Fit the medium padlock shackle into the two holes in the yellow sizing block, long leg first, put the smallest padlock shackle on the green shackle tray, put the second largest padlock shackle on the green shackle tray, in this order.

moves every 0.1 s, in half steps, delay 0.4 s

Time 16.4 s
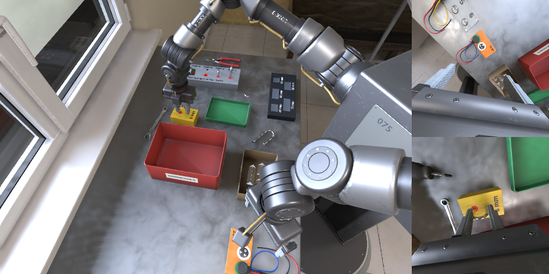C556 R467701417500600500596500471033e512592440 L525652291500600500455500589110e582552265

hold
R500498500500500500519
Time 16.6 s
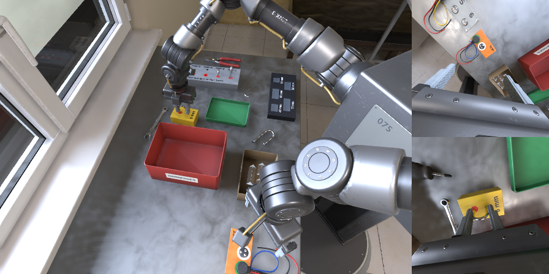C556 R467701417500600500596500471033e511593440 L525652291500600500455500589110e582552265

R500496500
R500494500
R500490500
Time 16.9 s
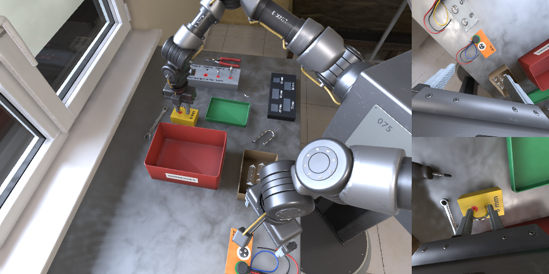C556 R467701417500600500596500471033e512593440 L525652291500600500455500589110e582552265

R502470499
R502448499
